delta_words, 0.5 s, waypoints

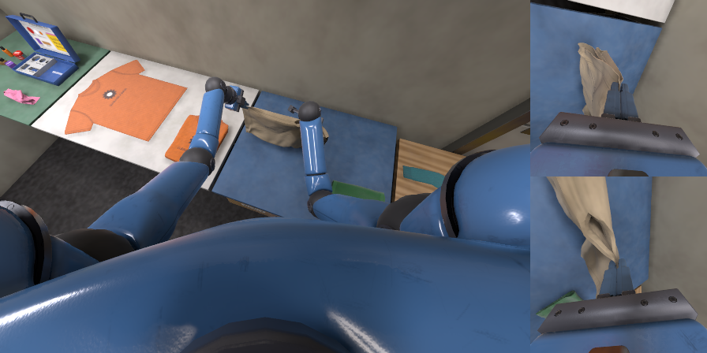R 223 665 545, 31 83 46, 28 -55 79, 4. L -98 665 656, 39 82 42, 27 -54 79, 5. Base. Head -6 67. Camera 1735, 0 92 39, 100 0 0

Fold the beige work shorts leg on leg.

R left 14 down 50 near 40 tipaway 0 close 4 L left 14 down 50 near 40 tipleft 1 open 2 B500500500
